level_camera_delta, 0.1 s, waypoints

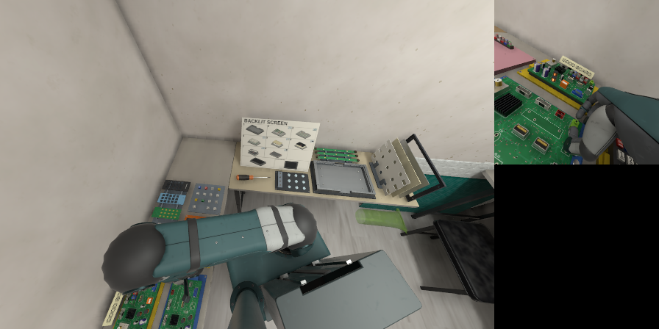R -301 860 -43, -1 96 -28, -99 2 10, 9, tips 17 29 107, 17 64 108, 6 43 73. Base. Camera 1684, 0 84 54, 100 0 0

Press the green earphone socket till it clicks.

R501493500500500500499t500500500i500500500m500500502 B500500500
